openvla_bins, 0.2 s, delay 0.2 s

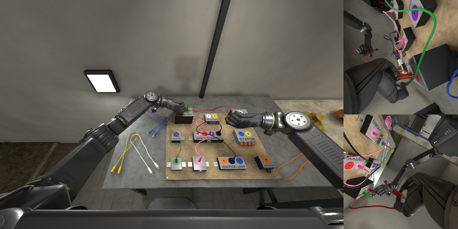R 245 2 500, -50 -44 74, -85 40 -33, 0, tips 16 30 90, 16 48 91, 5 37 53, -9 36 47, -18 35 42. L 62 -49 695, 63 -17 76, -71 -54 46, 8, tips 15 -26 90, 15 -54 92, 5 -38 67, -8 -34 56, -18 -33 50. Base. Head 0 50. Camera 623, 0 -64 -77

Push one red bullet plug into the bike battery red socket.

128 128 128 128 128 128 0 128 128 128 128 128 128 128 128 128 128 128 128 128 128 128 128 128 128 128 128 128 10 128 128 128 128 128 128 128 128 128 128 128 128 128 128 128 128 128 128 128 128
